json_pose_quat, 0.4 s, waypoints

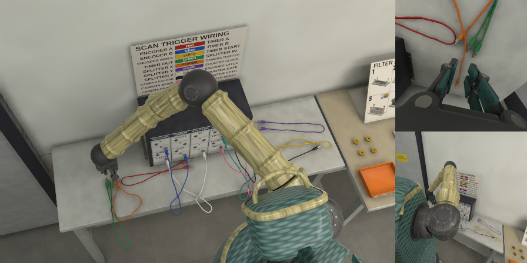R 788 83 80, 22 -11 -97, 43 90 0, 26. Base. Camera 11 340 1729, 36 -34 -87, -65 -76 3
{"arm": {"position": [0.788, 0.083, 0.080], "rotation": [0.119, 0.219, 0.968, -0.029], "gripper": 0.026}, "base": [0.000, 0.000, 0.000]}

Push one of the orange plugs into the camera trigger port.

{"arm": {"position": [0.810, 0.077, 0.090], "rotation": [0.093, 0.236, 0.967, -0.026]}}
